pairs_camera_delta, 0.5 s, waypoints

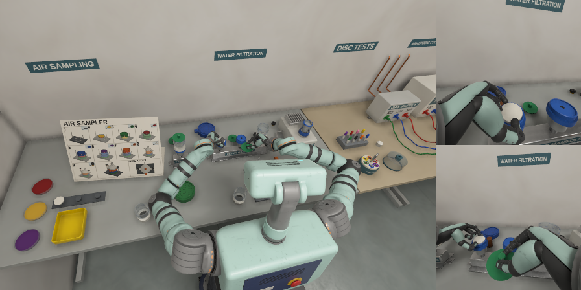R 147 0 1098, -76 42 50, 2 -75 66, 4, tips 13 26 105, 14 48 105, 6 37 54. L 17 -24 1179, 63 22 75, 41 72 -56, 22, tips 14 -15 91, 14 -62 92, 5 -37 57. Base. Camera 996, 6 -66 -75

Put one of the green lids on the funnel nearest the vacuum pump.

R: position x=+73 y=-74 z=-6 rotation rx=-1.0 ry=+12.3 rz=+13.6 grip=-4 thumb thumb_x=+1 thumb_y=+8 thumb_z=-2 index index_x=+1 index_y=-6 index_z=-1 middle middle_x=+0 middle_y=+0 middle_z=+1 | L: position x=-1 y=-3 z=-5 rotation rx=+0.1 ry=-0.1 rz=+0.0 grip=+7 thumb thumb_x=-2 thumb_y=+6 thumb_z=+0 index index_x=-1 index_y=-7 index_z=+0 middle middle_x=+0 middle_y=+0 middle_z=+1 | base forward=+0 left=+0 turn_left=+0.0
